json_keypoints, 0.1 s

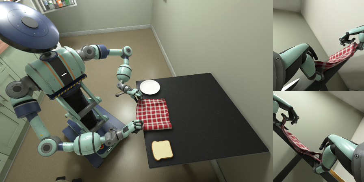R 631 120 20, 50 66 -55, 19 54 82, 24, tips 16 19 107, 17 73 108, 6 44 74, -10 40 66. L 508 277 31, 83 -2 -55, -55 -3 -83, 18, tips 17 -23 107, 17 -68 107, 6 -43 74, -10 -40 66. Camera 884 -186 826, -44 50 -75, 78 62 -5
{"right": {"points": [571.1, 40.3, 87.0, 627.0, 108.1, 2.3, 635.4, 132.1, 38.7], "thumb": [16.1, 18.6, 106.5], "index": [16.8, 72.5, 107.9], "middle": [6.4, 43.6, 74.2], "ring": [-10.0, 39.9, 66.1]}, "left": {"points": [407.9, 279.2, 97.2, 497.6, 276.8, 15.3, 518.4, 277.8, 46.7], "thumb": [17.0, -23.1, 106.7], "index": [17.1, -68.0, 107.5], "middle": [6.1, -43.4, 73.8], "ring": [-10.2, -40.2, 65.9]}}

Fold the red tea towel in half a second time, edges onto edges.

{"right": {"points": [571.0, 40.2, 87.1, 627.5, 109.7, 5.0, 634.8, 130.3, 36.3], "thumb": [16.8, 22.1, 106.2], "index": [17.2, 67.5, 107.8], "middle": [6.4, 43.7, 74.8], "ring": [-10.0, 39.9, 66.2]}, "left": {"points": [406.7, 279.9, 93.4, 497.6, 277.6, 13.4, 515.8, 278.5, 40.9], "thumb": [17.0, -26.0, 105.7], "index": [17.1, -63.0, 107.5], "middle": [6.0, -43.4, 73.9], "ring": [-10.2, -40.2, 66.0]}}
